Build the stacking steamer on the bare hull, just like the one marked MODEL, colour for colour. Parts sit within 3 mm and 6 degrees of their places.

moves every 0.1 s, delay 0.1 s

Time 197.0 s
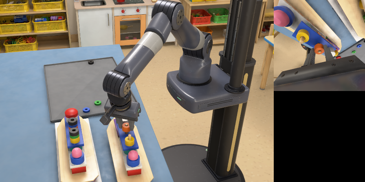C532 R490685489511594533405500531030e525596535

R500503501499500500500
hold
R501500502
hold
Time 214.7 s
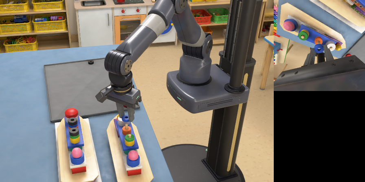C532 R490674489510598515416500555030e529584545

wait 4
R500499502
hold
hold
hold
R500501501
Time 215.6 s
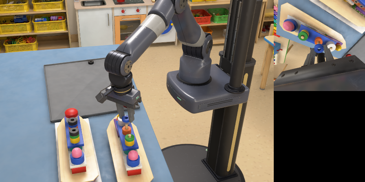C532 R490674489510598515416500555030e528584545

R500502501
R500503501
R501505501
R501506502
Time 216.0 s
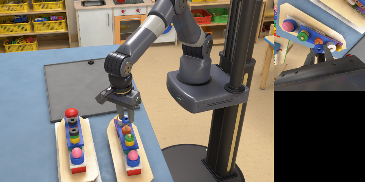C532 R490677489510598515416500555030e528584545

R500506501
R500505501
R500506501
R501507501
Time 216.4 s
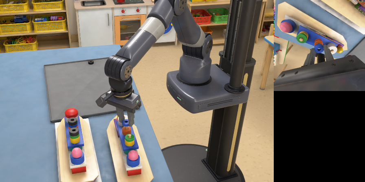C532 R490680489510598515416500555030e528585544

R501509501
R500508501
R500507501
hold
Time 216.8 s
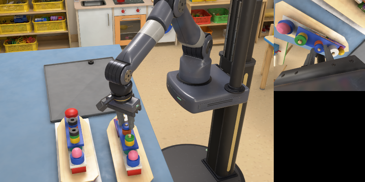C532 R490683489510598515416500555030e527587543

R501501502
hold
hold
R500499501500500500510
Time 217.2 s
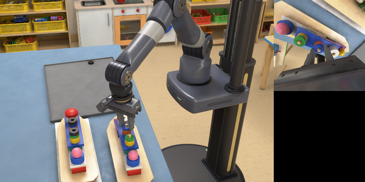C532 R490683489509598515416500555031e527587543

R500499501500500500509
hold
hold
R501498502
R501490504
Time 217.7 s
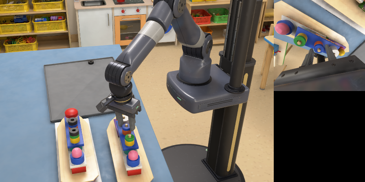C532 R490683489509598515416500555039e527587543

R500483508
R500483525
R500489543501500499500
R500496558503500498500
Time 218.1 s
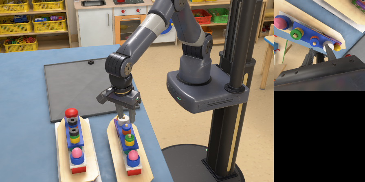C532 R490677499510598515416500555039e529580551

R499503565503500498500
R499507568503500498500
R500508569504500498500
R500509568505500498500
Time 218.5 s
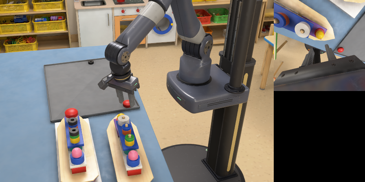C532 R489680528513597520416500555039e530572564

R499511569505500498500
R499514566504500497500
R499518566504500497516
R499522560503500498500
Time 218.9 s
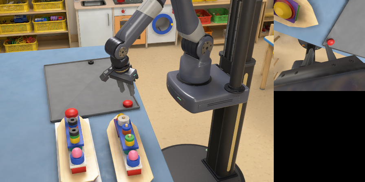C532 R489686557517595525416501555041e528569574

R499526552503500499500
R499530538
R499531526502499500500
R500526515
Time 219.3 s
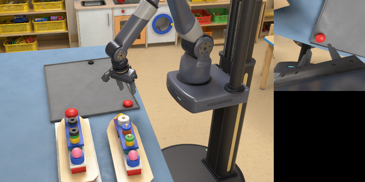C532 R488699574518594528416500554055e519572577

R500518506501500500500
R500509502
hold
hold
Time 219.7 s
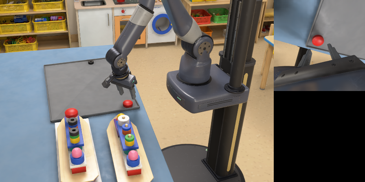C532 R488704576518594529416500554055e516575576

hold
hold
R500500500
hold
R501500500
R501500500
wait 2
R500507501
R500515502
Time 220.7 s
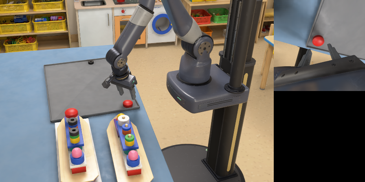C532 R488704575518594529416500554055e515576576

R500520501
R500521501
R500517500
R501511500
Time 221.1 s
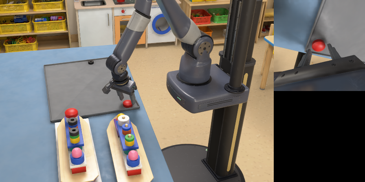C532 R488713576519594529416500555055e509581573

R501505500
hold
R500500501
hold
R500500501500500500479
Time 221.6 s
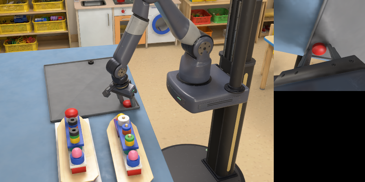C532 R488715576518594529416500554055e508582573

hold
hold
R501499500
R501498500
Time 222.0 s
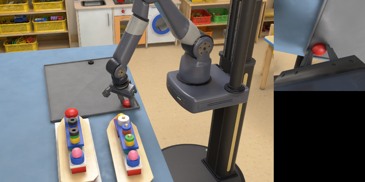C532 R488715576519594529416500554045e508582573

R501490500
R500481498
R500471487
R500465475
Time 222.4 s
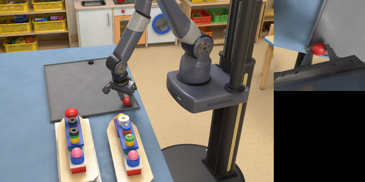C532 R488707573518594529416500554045e513577574

R500462461
R500462452
R500464448
R499465447
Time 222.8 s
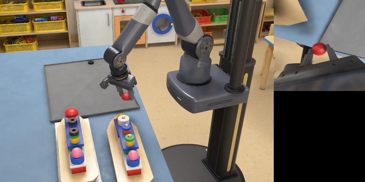C532 R488691554518594529416499554045e523573569

R499467446
R499468446
R500471447
R500474448
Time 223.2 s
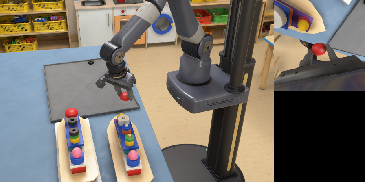C532 R488676527518594529416499554045e527574561

R500484454
R499494463
R499504477
R500509490
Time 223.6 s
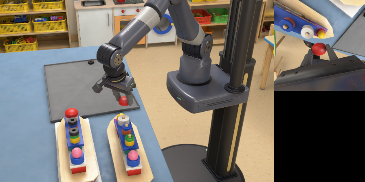C532 R487674513518594529416499554045e526580553

R501507498499500500500
hold
hold
hold
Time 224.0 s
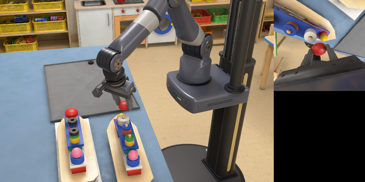C532 R487676512518594529416500554045e525580552

hold
hold
R500499502
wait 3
R500500495
R500501489
R500502484
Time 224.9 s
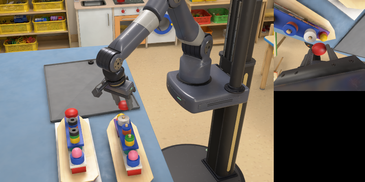C532 R487676511519594529416500554045e525582551

R500502484
R500503487
R500503491
R500504496
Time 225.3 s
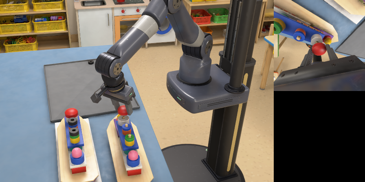C532 R487678504519594529416500554045e524586547

R500505500
R500506501
R500506502
R500505502
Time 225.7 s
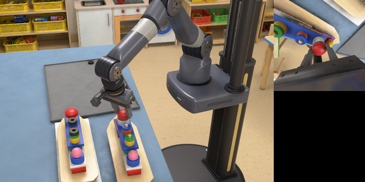C532 R487680503518594529416500554045e523587546

R500504501
hold
R501500501
hold
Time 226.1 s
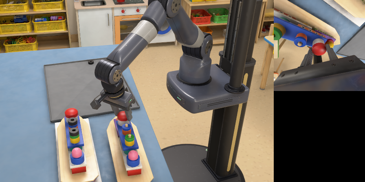C532 R487682503518594529416500554045e523587545

hold
R500499502500500500510
R500499502500500500508
hold
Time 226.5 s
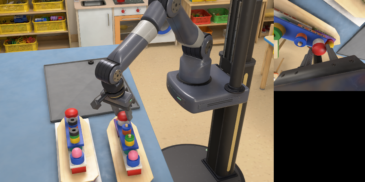C532 R487682503518594529416500554053e523587545

hold
R501498501
R501490501
R500480502
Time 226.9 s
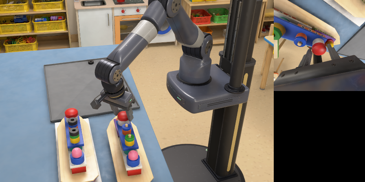C532 R487681503518594529416500554053e523587546

R496473506499499500500
R491472511
R482477519499498501500
R473487527499497501500
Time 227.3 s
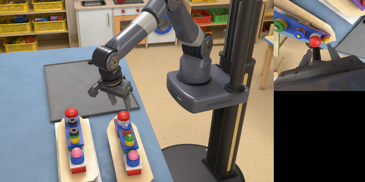C532 R483670508517594528415500553053e524582551

R464498535498496501500
R459506541497495502500
R456511544497495503500
R455515545496494502500
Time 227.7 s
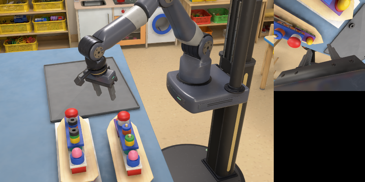C532 R465671524513596525412500547053e517581559

R455519544496493502500
R456522544496493503493
R458525542497494503500
R460527540497494502500
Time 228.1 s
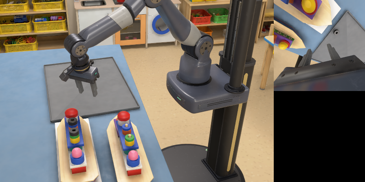C532 R443683544508598520407500537046e507585567

R463531536497495502500
R470533530497496502500
R478534522498497501500
R486533515499498501500
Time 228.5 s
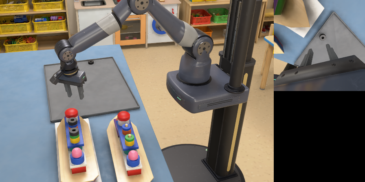C532 R431698556506598517405501532046e496594572

R493526508
R497517503
R499508501
hold
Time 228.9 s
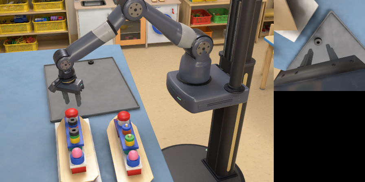C532 R429704557505598516405500531046e492599572

hold
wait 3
R502499500
R502499499
hold
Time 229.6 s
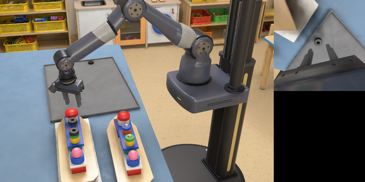C532 R430704557505598516405500531046e493599572

hold
hold
R500507500
R500515498
R501520498
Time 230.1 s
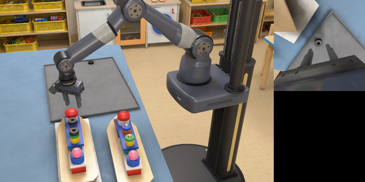C532 R430709556505598517405500531046e491601571

R501520500
R501517501
R500511501
R501505501
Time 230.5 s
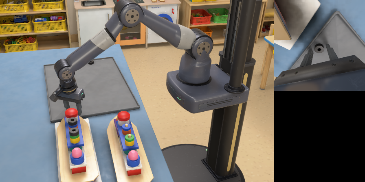C532 R430715556505598517405500531046e489605570

hold
hold
R500499500500499500474
hold
hold
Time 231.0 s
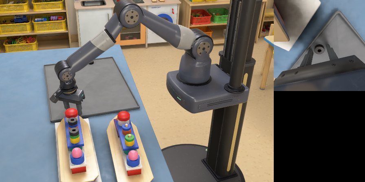C532 R430715556505598517405500531037e489606570

R501499501
R501497501
R501489501500501500500
R501479501
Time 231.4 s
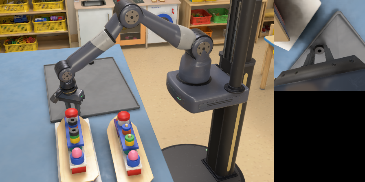C532 R430715556505598517405500531031e490604570

R501465501
R501453500
R504449497
R508453493
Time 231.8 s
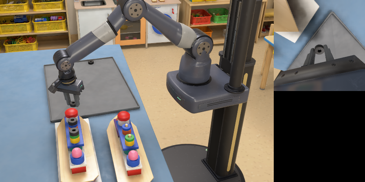C532 R430698556505598516405500531031e496595572

R512456487
R516459481
R522463474
R527466469
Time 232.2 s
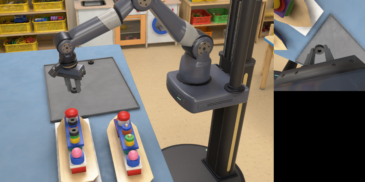C532 R435680549505598517405500531031e504586570

R532470463
R536473457499500500500
R540477454
R542480451
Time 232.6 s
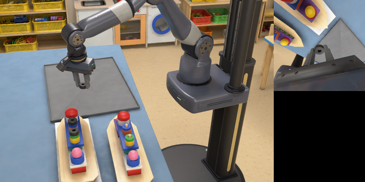C532 R450667532505599516405500531031e515580565

R542484450
R542487450
R542491450
R541496451
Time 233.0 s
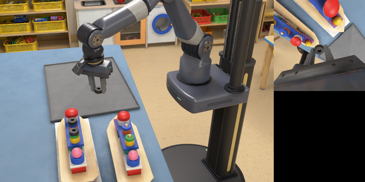C532 R468661510505598517405499531031e524579556

R537502456
R533507462
R526515471
R518521479
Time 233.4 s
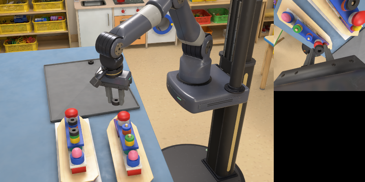C532 R485664490505598517405499531031e529582547

R510521489
R504517496
R501509500
hold
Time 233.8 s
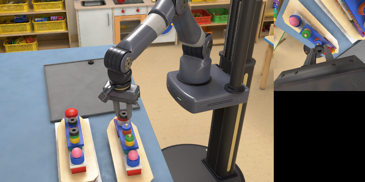C532 R488671487505598517405500531031e529585544

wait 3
R500499502
hold
R500499502
hold
